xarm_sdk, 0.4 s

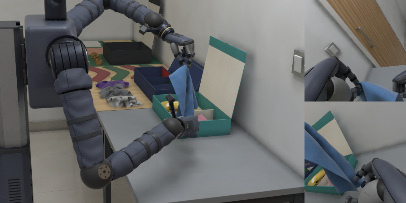R 495 -15 946, -2 93 -37, 100 3 3, 20, tips 15 22 124, 15 72 125, 6 43 74, -10 40 66, -22 39 60. L 523 38 1152, 23 -29 -93, -57 73 -37, 0, tips 16 -41 123, 17 -56 124, 6 -45 63, -10 -43 56, -22 -42 51. Base. Camera -38 -1567 1556, 25 92 -31, 97 -25 2
right.set_servo_cartesian([494.7, -15.0, 945.8, 174.7, -67.9, 96.8])
right.set_gripper_position(179)
right.move_thumb(14.9, 22.3, 123.9)
right.move_index(14.9, 71.6, 125.0)
right.move_middle(6.2, 43.5, 74.0)
right.move_ring(-9.9, 40.2, 66.2)
right.move_little(-21.6, 39.2, 59.8)
left.set_servo_cartesian([523.2, 37.7, 1151.8, -158.1, 0.2, -141.7])
left.set_gripper_position(0)
left.move_thumb(16.0, -41.4, 122.7)
left.move_index(16.6, -55.6, 124.3)
left.move_middle(6.5, -44.7, 63.0)
left.move_ring(-10.1, -43.4, 55.7)
left.move_little(-22.0, -42.1, 51.0)
base.move(0.0, 0.0, 0.0)

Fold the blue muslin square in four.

right.set_servo_cartesian([498.0, -13.7, 943.1, 174.7, -67.9, 96.8])
right.set_gripper_position(120)
right.move_thumb(15.4, 27.5, 123.4)
right.move_index(15.1, 66.9, 125.5)
right.move_middle(6.3, 43.7, 74.0)
right.move_ring(-10.4, 40.2, 66.5)
right.move_little(-20.5, 38.9, 59.5)
left.move_thumb(16.3, -50.3, 119.5)
left.move_index(18.3, -46.3, 121.1)
left.move_middle(6.4, -44.6, 63.3)
left.move_ring(-10.2, -43.6, 55.3)
left.move_little(-21.5, -41.6, 51.6)
